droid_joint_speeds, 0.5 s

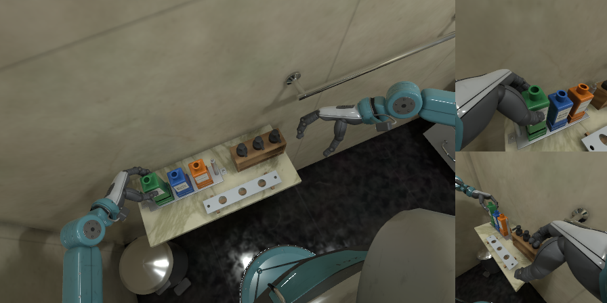R joints 32 70 -48 117 96 -36 16, 391 -189 185, -25 59 -77, 92 38 0, 67, tips 15 6 124, 21 88 125, 4 88 125. L joints 22 47 -21 92 79 -48 15, 510 258 136, -3 -63 -77, -100 6 -1, 40, tips 15 -17 124, 21 -73 125, 4 -73 125. Torso joints 374. Base. Camera 192 111 859, 39 -11 -92, -44 -90 -7

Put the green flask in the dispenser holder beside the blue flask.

[0.00, 0.00, 0.00, 0.00, 0.00, 0.00, 0.00, 0.30, 0.000, 0.000, 0.000, 0.000, 0.000, 0.000, 0.000, 0.000, 0.000, -0.03, -0.05, -0.01, -0.08, 0.02, 0.04, -0.10, 0.73, 0.000, 0.000, 0.000, 0.000, 0.000, 0.000, 0.000, 0.000, 0.000, 0.000, 0.000, 0.000, 0.000]
